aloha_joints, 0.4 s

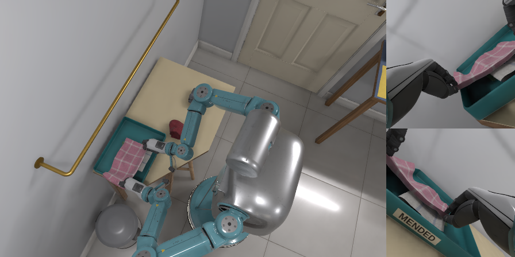R joints 79 12 -106 106 0 -92 105, 526 9 846, 48 1 -88, 88 1 48, 0, tips 15 39 124, 21 52 125, 4 52 125. L joints 94 52 -122 127 -7 -74 112, 525 211 866, 48 1 -88, -88 -1 -48, 0, tips 15 -40 124, 22 -53 126, 3 -53 125. Torso joints 258. Base. Camera 249 414 2213, 8 -40 -91, -92 -39 10
[1.642, 0.904, -2.133, 2.218, -0.129, -1.293, 1.948, 0.00, 0.015, -0.040, 0.124, 0.022, -0.053, 0.126, 0.003, -0.053, 0.125, 1.375, 0.215, -1.843, 1.843, 0.002, -1.608, 1.830, 0.00, 0.015, 0.039, 0.124, 0.021, 0.052, 0.125, 0.004, 0.052, 0.125, 0.258, 0.000, 0.000, 0.000]

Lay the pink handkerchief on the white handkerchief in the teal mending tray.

[1.635, 0.909, -2.134, 2.228, -0.125, -1.294, 1.949, 0.00, 0.016, -0.050, 0.121, 0.021, -0.045, 0.123, 0.004, -0.050, 0.124, 1.366, 0.213, -1.843, 1.848, 0.004, -1.616, 1.829, 0.00, 0.016, 0.047, 0.121, 0.020, 0.046, 0.122, 0.004, 0.050, 0.123, 0.258, 0.000, 0.000, 0.000]
